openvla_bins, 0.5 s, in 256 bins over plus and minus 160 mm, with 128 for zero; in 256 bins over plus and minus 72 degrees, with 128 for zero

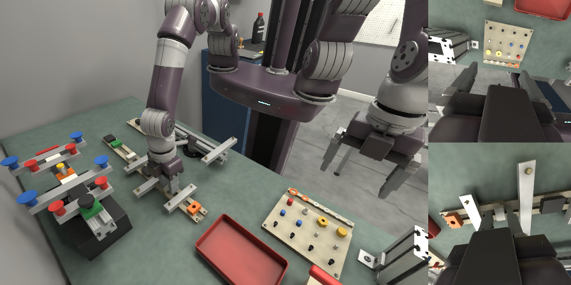R -137 131 592, -2 79 61, -76 -41 50, 32. L 279 67 388, -2 80 61, -75 -41 52, 94. Base. Camera 501, 3 -79 -61

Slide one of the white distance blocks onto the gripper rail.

128 130 130 128 128 128 88 128 128 128 128 128 128 255 128 128 128
